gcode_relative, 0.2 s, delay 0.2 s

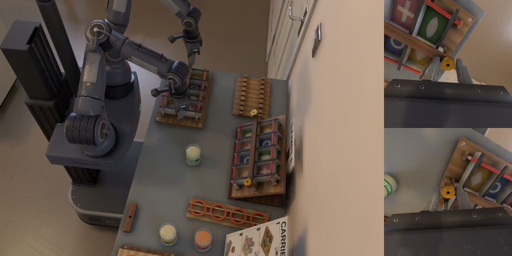R 353 5 87, 0 0 -100, -43 90 0, 33. L 369 299 86, 0 0 -100, -38 93 0, 33. Base. Camera 482 -830 1245, -5 55 -83, 99 11 1

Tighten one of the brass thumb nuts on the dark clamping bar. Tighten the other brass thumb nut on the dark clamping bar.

T1 G91 G1 X0.2 Y-0.1 Z-0.3 A0.0 B0.0 C21.5 S33.4
T2 G91 G1 X0.2 Y0.7 Z0.0 A0.1 B0.0 C23.5 S32.7
